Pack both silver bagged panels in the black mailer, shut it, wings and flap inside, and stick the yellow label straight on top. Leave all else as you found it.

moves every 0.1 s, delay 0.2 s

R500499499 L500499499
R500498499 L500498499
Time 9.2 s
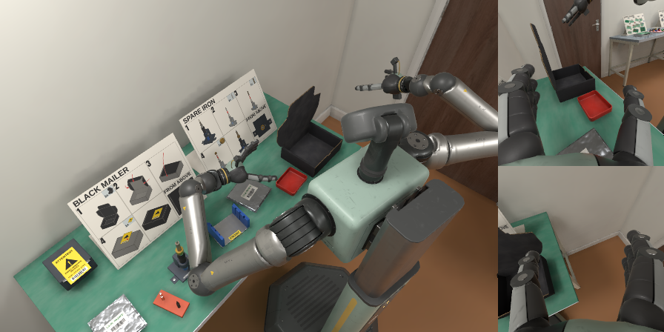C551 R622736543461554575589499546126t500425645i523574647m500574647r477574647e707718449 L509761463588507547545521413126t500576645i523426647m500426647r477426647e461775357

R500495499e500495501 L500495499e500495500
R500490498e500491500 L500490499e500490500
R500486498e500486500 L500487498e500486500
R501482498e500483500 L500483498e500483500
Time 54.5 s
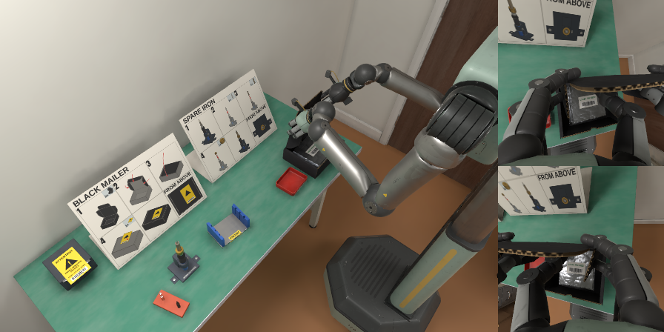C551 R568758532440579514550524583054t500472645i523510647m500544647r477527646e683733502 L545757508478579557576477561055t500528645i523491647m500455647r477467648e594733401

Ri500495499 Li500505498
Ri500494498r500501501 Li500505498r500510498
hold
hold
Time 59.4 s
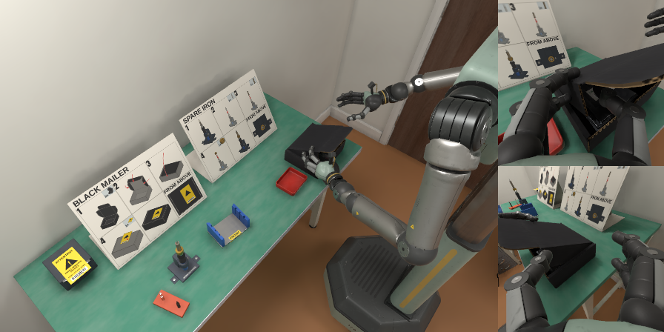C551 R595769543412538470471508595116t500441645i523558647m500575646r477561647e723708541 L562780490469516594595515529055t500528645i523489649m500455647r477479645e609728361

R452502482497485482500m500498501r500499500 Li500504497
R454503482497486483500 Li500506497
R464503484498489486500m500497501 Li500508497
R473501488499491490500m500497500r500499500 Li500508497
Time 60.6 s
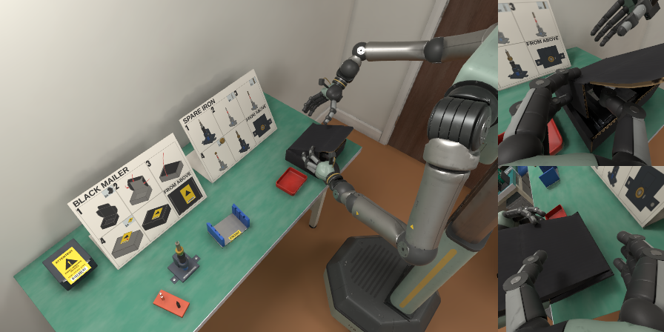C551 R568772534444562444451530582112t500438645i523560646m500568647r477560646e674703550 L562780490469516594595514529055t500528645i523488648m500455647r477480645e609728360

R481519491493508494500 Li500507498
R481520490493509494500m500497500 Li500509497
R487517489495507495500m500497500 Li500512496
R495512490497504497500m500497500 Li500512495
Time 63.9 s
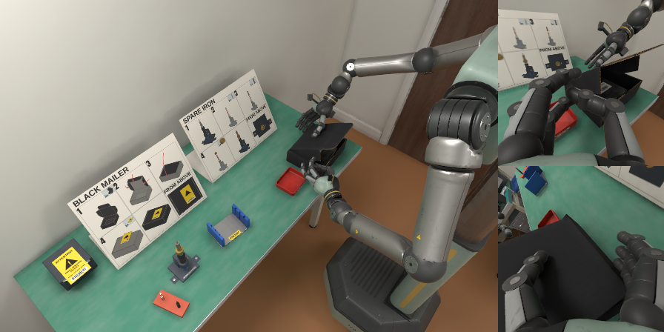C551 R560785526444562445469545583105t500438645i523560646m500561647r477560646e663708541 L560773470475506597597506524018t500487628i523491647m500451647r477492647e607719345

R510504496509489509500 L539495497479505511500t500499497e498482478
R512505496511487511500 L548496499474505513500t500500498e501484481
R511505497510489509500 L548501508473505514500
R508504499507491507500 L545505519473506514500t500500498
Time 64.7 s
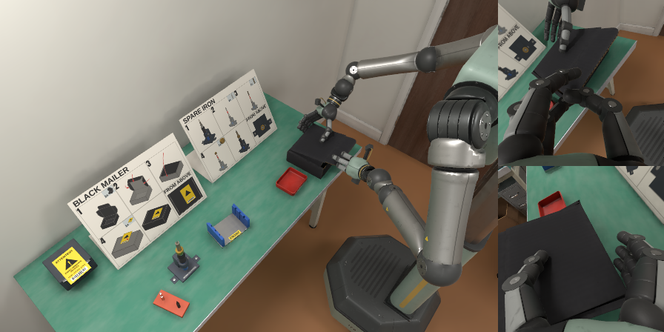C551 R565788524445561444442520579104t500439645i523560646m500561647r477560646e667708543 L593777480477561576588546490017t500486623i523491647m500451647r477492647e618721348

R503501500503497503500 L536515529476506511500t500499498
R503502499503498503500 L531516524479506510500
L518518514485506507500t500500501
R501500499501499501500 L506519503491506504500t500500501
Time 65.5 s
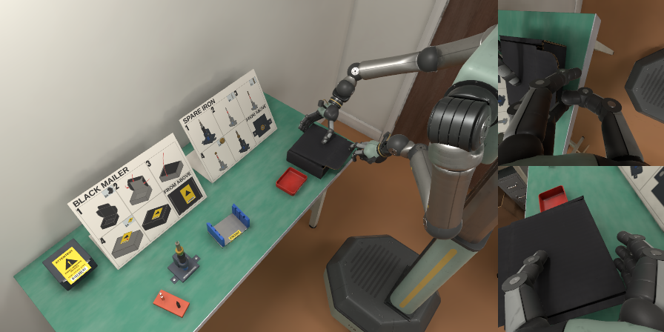C551 R567790524445561444437513576105t500438645i523560646m500561647r477560646e668708543 L610793494471583547572552453016t500484620i523491647m500451647r477492647e634732382

R499498499499501499500 L496518501507501511500
R498497499498502498500 L493516504510500513500m500503501e491501500
R496497499497504496500 L490512506511500513500t500500501m500504501
R496497500496505495500 L488507507511500514500m500507502
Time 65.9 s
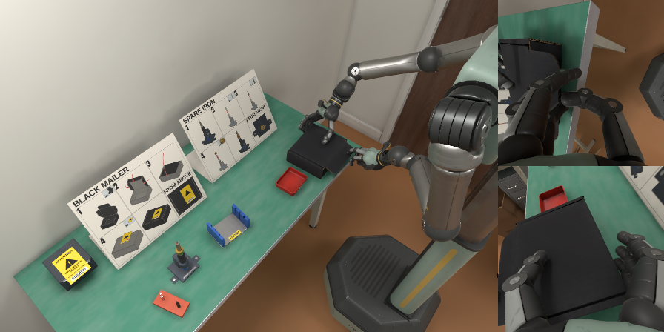C551 R566789524445561444438515577105t500438645i523560646m500561647r477560646e668708543 L609800495458572555561567458018t500484618i523492647m500448646r477492647e632732381

R496496500495506495500 L489501506510500514500m500509502
R495495500494506494500 L490497506511500514500t500500502m500511502
R496496498494506494500 L490494507511500514500m500511500r500498500
R496496498494507494500r500497501 L489493508511500514500m500507499r500493502
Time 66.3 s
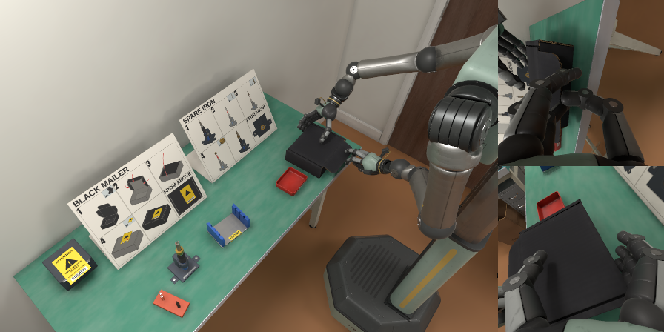C551 R564787525445562444448527581105t500438645i523560646m500561647r477564645e666708542 L604800498443548567541587473013t500485620i523492647m500454648r477496645e631733383

R498496497494506494500r500494502 L488491509512500514500t500500499m500500498r500489503
R499497497494506494500r500491503 L488489510511500514500t500500498m500493498r500487505
R499498496494506494500r500487504 L487489510510500512500m500491498r500486505
R499498496495505495500r500485504 L486490510509500511500
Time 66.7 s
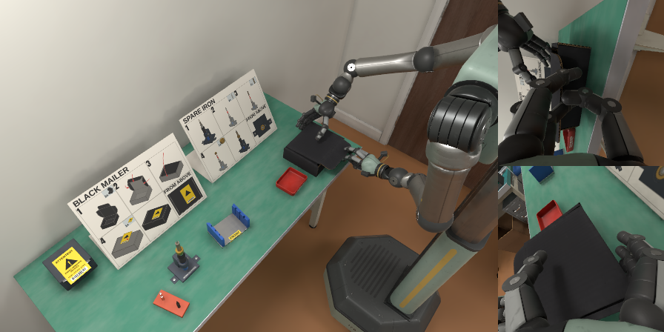C551 R562786526444562444456536583105t500438645i523560646m500561647r477569644e663707541 L600797501436526572524596486014t500484620i523493647m500453646r477494646e632733390

R498499496495505495500r500485504 L487490509508501510500t500500499m500503502r500501499
R498499497496505496500r500487503 L488490509507501509500m500505503r500507497
R499498497497503497500r500488502 L489491508505500507500r500511495
R500499497498502498500e499498502 L491491506503500504500t500500501m500507503r500511495
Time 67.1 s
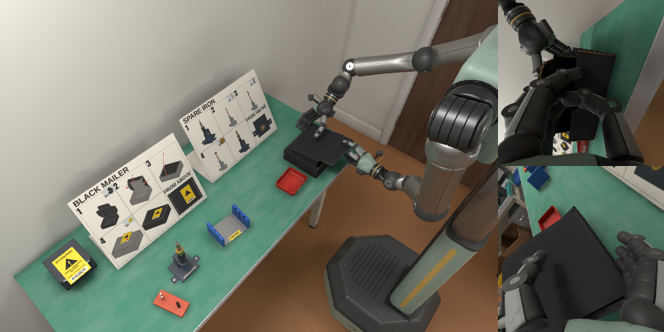C551 R561785526445562444465544583105t500438645i523560646m500561647r477560647e662707541 L595792505434506575508600499021t500484619i523492647m500446646r477490647e631734399

L494493503498500497500m500510502
R502499498r500493501 L498495500493500491500t500500502m500512501r500502500
R502499497500500500500 L501497497489500486500
R502500497501499501500r500493500 L502498496487500482500i500498500m500502498r500491504e487501473
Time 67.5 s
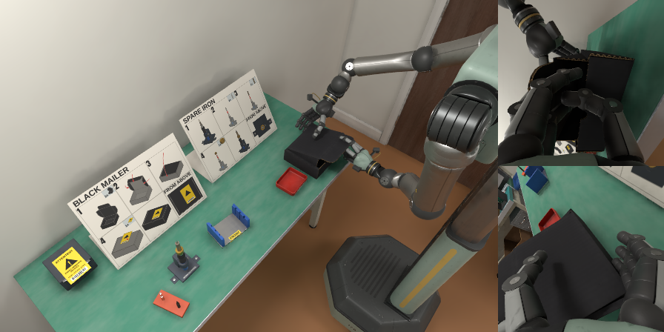C551 R560785526445562444466545583105t500438645i523560646m500561647r477559647e662707541 L593789506434513574513599494018t500484620i523494646m500449648r477499643e629734396

R503501497502498502500r500493500 L503499496486500480500t500500499i500496500m500501498r500493503e489500478
R504501497503497502500 L504501496485500479500t500500498i500494501e494499483
R505501497504496503500 L506502494485500480500i500492502m500509500e498499489
R506502497505495505500 L507504493486500482500i500492502m500514501
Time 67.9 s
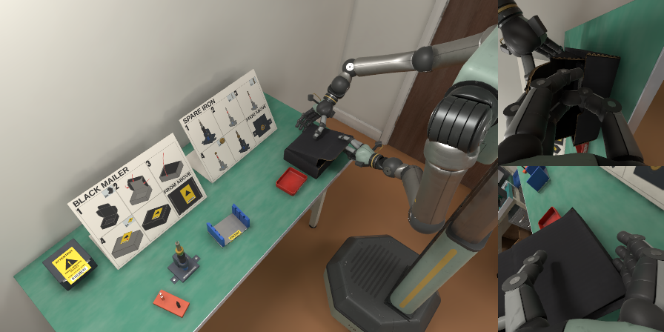C551 R561786525445562444462541583105t500438645i523560646m500561647r477559647e663707542 L595789505441541569536590477024t500484619i523493646m500442645r477492647e626734386

R507503497505494506500r500494501 L506506494488500484500
R507503497506494506500r500495501 L506508494491500486500
R506503497506494505500 L505507494493500490500
R506502497505495504500 L505505492495500493500
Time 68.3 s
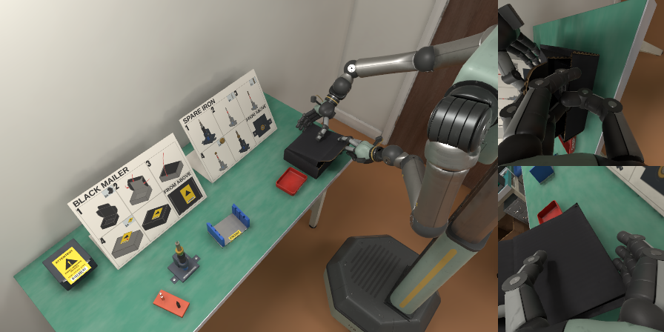C551 R563787525444561444452531582105t500438645i523560646m500561647r477558647e665707542 L598792502452563561554576463026t500484618i523491647m500441644r477492647e626734384

R505501498503496503500r500496500 L507498486497499495500
R503501498502497502500r500498500 L509490479
R501500499502499502500r500502500 L511483474
R501499498501499501500r500505500 L511480471
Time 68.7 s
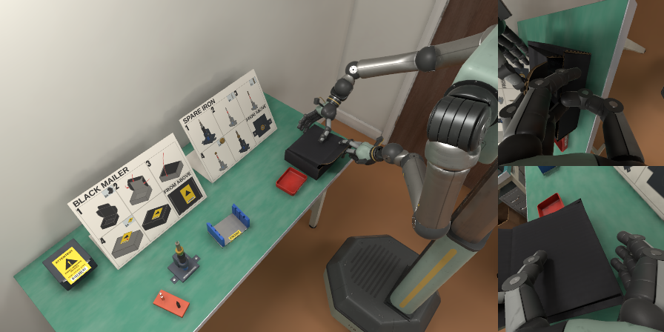C551 R565788524445561443445524580105t500438645i523560646m500561647r477554647e666707543 L601791497456569557558571460026t500484618i523491647m500441644r477492647e628733380

R502499498501499501500r500505499 L509482475
L507487481i500502500
L504492489i500503500
Rr500501500 L501497496
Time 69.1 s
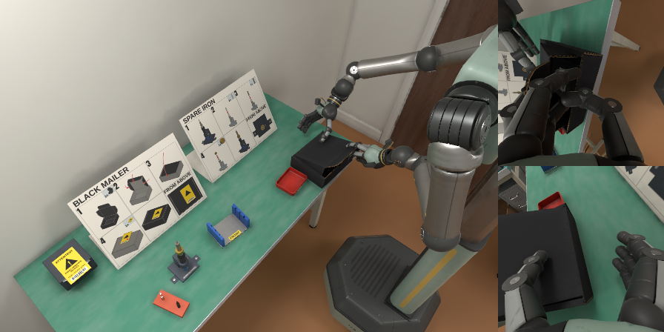C551 R565788524445561444444522580105t500438645i523560646m500561647r477559647e667708543 L605784486456569557558570459023t500485618i523493646m500444645r477492647e630730370

Li500499500
Li500495500
Lt500500501i500493501
hold
hold
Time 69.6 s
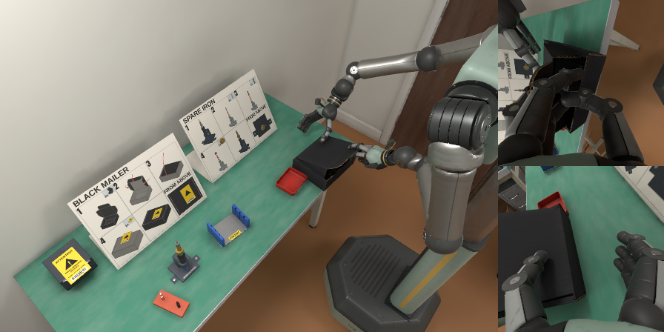C551 R565788524445561444444522580105t500438645i523560646m500561647r477560647e667708543 L605783486456569557558571460021t500484618i523496645m500445645r477492647e630730369

L500500499500500499500t500500502i500494502
Li500492503
Li500489503
R500499499 Lt500500499
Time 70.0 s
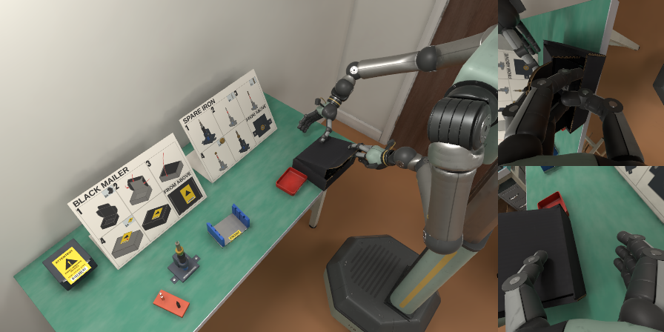C551 R565788524445561444444522580105t500438645i523560646m500561647r477560647e667708543 L605783486456569557558570459022t500484620i523494646m500445645r477492647e630730369

Lt500500498i500491501
R499498498500501499500 L499499500
R497498499498504498500 L497499503
R494498500497508497500 L494499507
R491497500496512496500 L492500510500499499500
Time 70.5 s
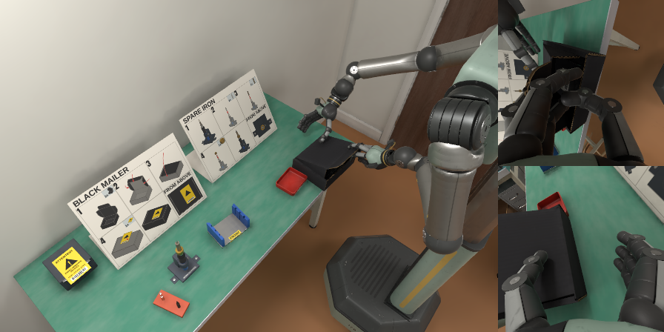C551 R564788524443561445448525582105t500438645i523560646m500561647r477560647e667708543 L604783487456569557558571459022t500484619i523492647m500444645r477492647e630730370

R491496499495512496500 L491500512e493505513
R492497499495510496500 L490500513
R494497499497507497500 L490500513
R497498498498504498500 L490500513501499498500
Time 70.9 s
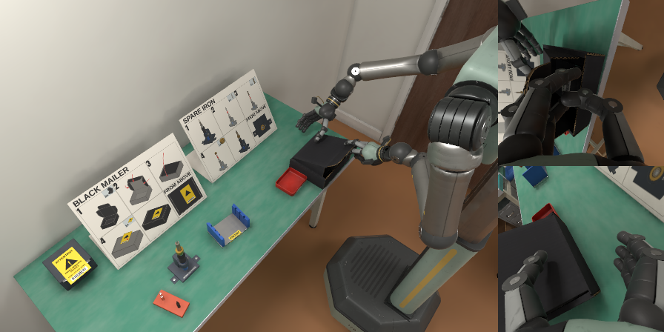C551 R560787525439562451464533587105t500438645i523560646m500561647r477560647e669711540 L600783493455569557558571460022t500484619i523490647m500445645r477492647e628732375

R499499499499502499500 L490500513
L490500513
R500499499499501500500 L490500512500500499500
L493500509
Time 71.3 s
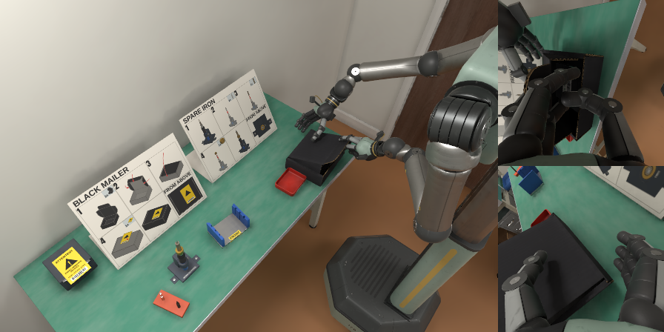C551 R559786524438562451467535587105t500438645i523560646m500561647r477560647e669711540 L596783498455569557559571461022t500485618i523489647m500445645r477492647e626733381

L495500505t500500499i500505499
R500498499 Li500508498
L499500500i500510498
R500499499r500498500 Lt500500501i500505499r500496501
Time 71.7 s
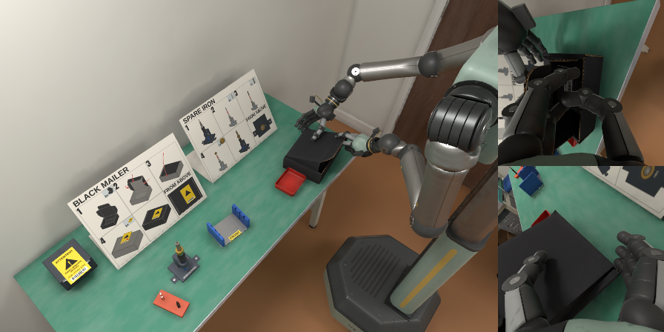C551 R559786524438561451467536587105t500438645i523560646m500561647r477561646e669712540 L594783501454569557559571461020t500484618i523492647m500446645r477494646e626734384

Li500499500r500494501
Li500496501r500492501
R500499499 L499500500 B499498502
R499499499500501500500r500498501 L498500499 B499495504
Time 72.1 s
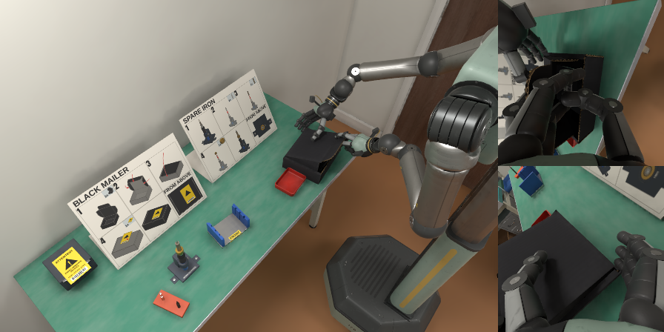C551 R559786525438561451467536587105t500438645i523560646m500561647r477561646e669711540 L594783501454569557559571462020t500484619i523495646m500446645r477494646e626734384

R499499499500502500500 L498500499499502499500t500500502i500498500r500498501 B498493506
R499499500500502500500r500497501 L498500499499503499500 B498491507
R498499500500502500500 L496500498499503500500t500500499r500497502 B497489509
R497499499500502500500r500496501 L495500498499503500500i500498501r500495503 B497487511
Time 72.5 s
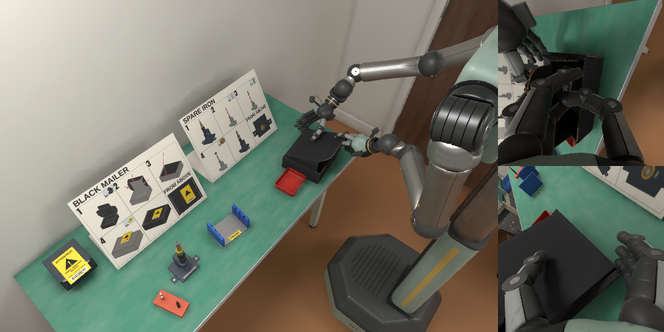C551 R559786524438562452467536587105t500438645i523560646m500561647r477562646e670712541 L594783501455569557560571462021t500485620i523493646m500446645r477493646e627734383

R497499500500503500500 L495500498499503499500i500497501r500494502 B497486511
R497499500500503500500 L495500498499503499500i500496502 B497486512
R497500500500503500500r500496500 L494500498499503500500 B496486512
R497500499 L494500498499504500500 B496486512
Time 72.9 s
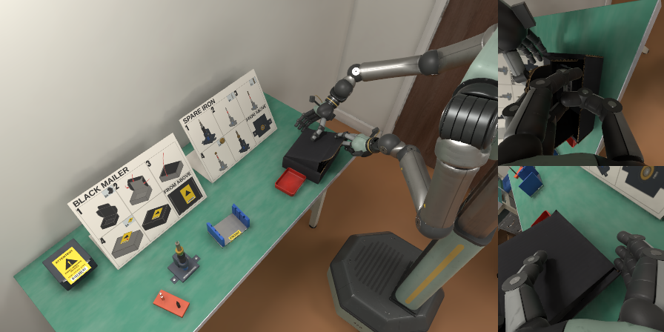C551 R559786525438561452467536587105t500438645i523560646m500561647r477560647e671713544 L594783501455569556559571462021t500484618i523491647m500446645r477491648e631734383

R497499499500502500500 L495500497 B497486511
R498499499500503499500 L495500497500503499500 B498487510
R499499499 L496500498t500500502i500503498r500501498 B498489509
R499499499500502500500r500497501 L497500499499502499500i500504497r500501498 B498491508
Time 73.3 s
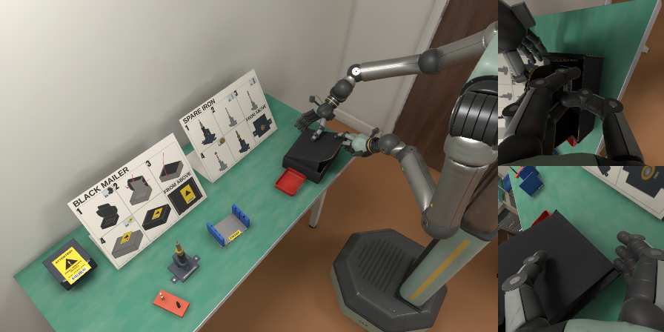C551 R559786525438562452467536587105t500438645i523560646m500561647r477560646e672713547 L594783501455569557559571462021t500484618i523490648m500446645r477491648e635733383

R499499499 L498500499t500500503i500504497r500500498 B498494506
L498500499t500500502i500503498 B499496503
Lt500500499i500500499r500494501
R500500499 L500500500499501500500i500497502r500491503
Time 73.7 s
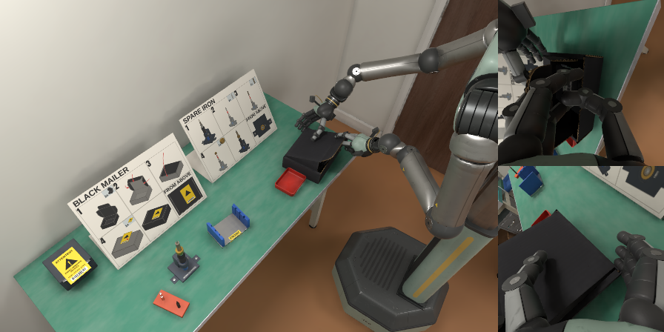C551 R559786525438562451467536587105t500438645i523560646m500561647r477561646e672713548 L594783501455569557560570462021t500485621i523495645m500446645r477495645e637733383

Rr500495501
L500500500
Rr500496501
R501499499
